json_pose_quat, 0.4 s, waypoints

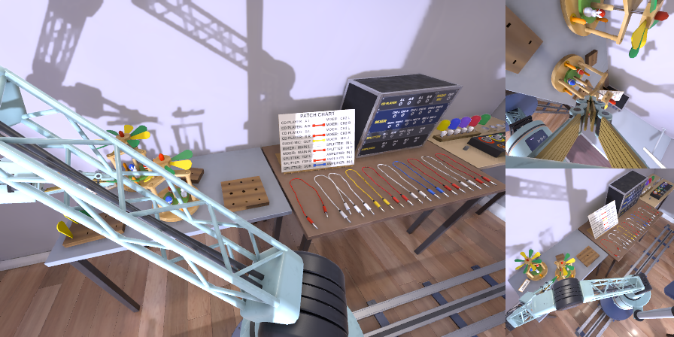R 752 68 245, -34 -83 -43, 19 -51 84, 1. Base. Camera 33 143 722, 48 -60 -64, -78 -62 0
{"arm": {"position": [0.752, 0.068, 0.245], "rotation": [0.494, 0.846, -0.004, -0.202], "gripper": 0.001}, "base": [0.000, 0.000, 0.000]}

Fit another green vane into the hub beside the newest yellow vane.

{"arm": {"position": [0.733, 0.013, 0.256], "rotation": [0.611, 0.745, 0.073, -0.258], "gripper": 0.000}}
